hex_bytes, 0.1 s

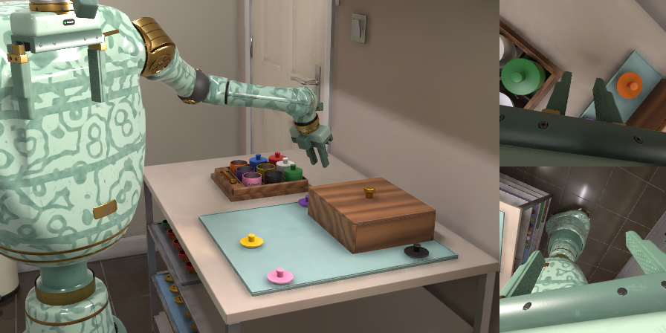R -254 191 854, 0 100 0, -57 0 -82, 110. L 194 568 1735, 30 90 30, 73 -2 -69, 30. Base. Camera 670, 0 32 95, 100 1 0

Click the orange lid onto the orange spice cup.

80080080080080080000081090E8327F37B2821B93800800800
